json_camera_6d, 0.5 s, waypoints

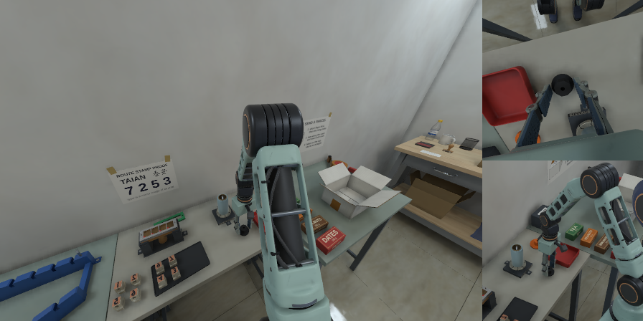R 13 312 754, -1 87 49, -86 24 -44, 52. Base. Camera 1541, 0 -86 -50
{"arm": {"position": [0.013, 0.312, 0.754], "rotation": [0.504, 0.432, -0.748, -0.864, 0.242, -0.442], "gripper": 0.052}, "base": [0.000, 0.000, 0.000]}

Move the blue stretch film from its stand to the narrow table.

{"arm": {"position": [0.005, 0.247, 0.727], "rotation": [0.503, 0.432, -0.749, -0.864, 0.241, -0.442], "gripper": 0.078}, "base": [0.000, 0.000, 0.000]}
